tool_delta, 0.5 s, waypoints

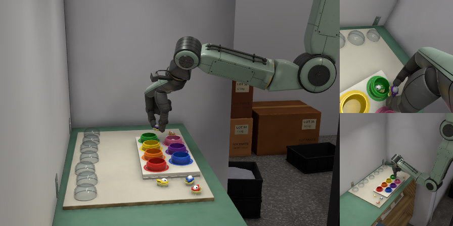R -35 387 1251, -1 100 1, -53 -1 85, 13, tips 19 34 149, 20 79 150, 8 53 85, -13 49 76. Base. Camera 464, 0 27 96, 100 -1 0

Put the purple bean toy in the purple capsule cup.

R503401507501500501496t500503500i500497500m500500500r500500500 B500500500
